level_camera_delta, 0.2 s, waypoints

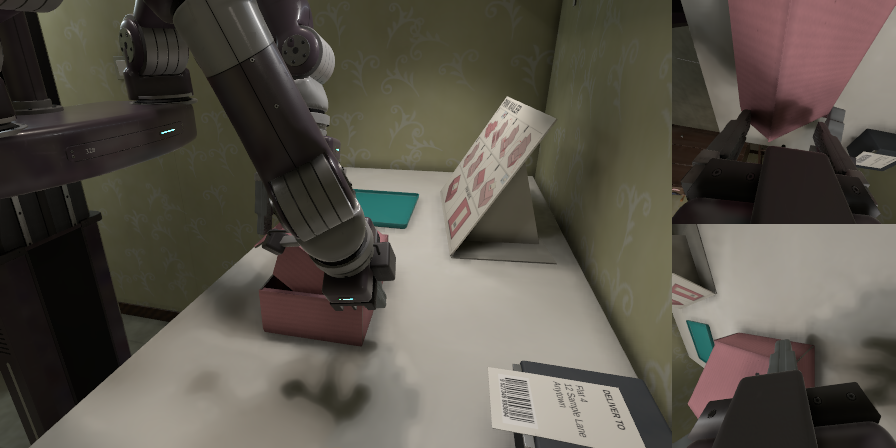R 43 295 471, 30 80 51, -12 57 -82, 0. L -56 213 523, -7 96 -25, 97 1 -26, 90. Base. Camera 365, -1 37 93, 100 3 0

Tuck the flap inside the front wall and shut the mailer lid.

R499500500500499500500 L504526499500500499481 B500500500
